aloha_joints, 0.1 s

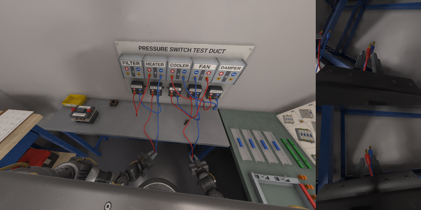R joints -11 30 -53 90 32 -17 -159, 373 -226 696, 80 15 -58, -26 96 -10, 21. L joints 19 23 -106 76 48 -15 -123, 375 62 690, 72 -52 -46, 49 85 -20, 21. Torso joints 838. Base. Head 6 49. Camera 128 8 1532, 66 7 -75, 10 -100 0
[0.333, 0.407, -1.852, 1.324, 0.829, -0.260, -2.145, 0.19, -0.194, 0.521, -0.921, 1.578, 0.562, -0.292, -2.778, 0.19, 0.838, 0.000, 0.000, 0.000, 0.099, 0.850]

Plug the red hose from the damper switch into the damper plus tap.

[0.338, 0.387, -1.844, 1.289, 0.811, -0.254, -2.126, 0.19, -0.186, 0.514, -0.921, 1.565, 0.557, -0.291, -2.774, 0.19, 0.839, 0.000, 0.000, 0.000, 0.099, 0.850]
